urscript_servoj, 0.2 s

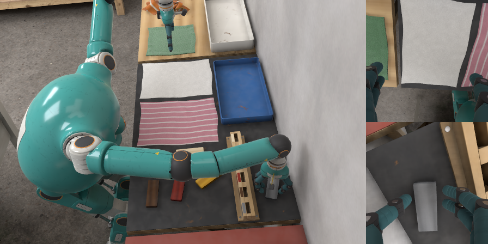R joints 120 50 -84 36 99 -91 -149, 699 -301 41, -1 -1 -100, -95 32 0, 47, tips 0 -32 145, 12 31 146, -12 31 146. L joints 61 123 -7 110 -55 100 -60, 380 393 217, 0 0 -100, 0 -100 0, 126, tips 0 75 145, 12 -74 147, -12 -74 147. Torso joints 333. Base. Camera 447 -1011 1201, -3 67 -74, 100 -5 -8
servoj([2.0932, 0.8743, -1.4608, 0.6352, 1.7237, -1.5959, -2.6006]) # right
rq_move(161) # right
set_thumb([0.000, -0.032, 0.145]) # right
set_index([0.012, 0.031, 0.146]) # right
set_middle([-0.012, 0.031, 0.146]) # right
servoj([1.0564, 2.1439, -0.1293, 1.9208, -0.9535, 1.7505, -1.0450]) # left
rq_move(0) # left
set_thumb([0.000, 0.075, 0.145]) # left
set_index([0.012, -0.074, 0.147]) # left
set_middle([-0.012, -0.074, 0.147]) # left
set_torso([0.333])
set_base([0.000, 0.000, 0.0000])

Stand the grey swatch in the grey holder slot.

servoj([2.0940, 0.8767, -1.4610, 0.6398, 1.7227, -1.5947, -2.5989]) # right
set_index([0.012, 0.032, 0.147]) # right
set_middle([-0.012, 0.030, 0.146]) # right
servoj([1.0555, 2.1435, -0.1283, 1.9207, -0.9537, 1.7507, -1.0448]) # left
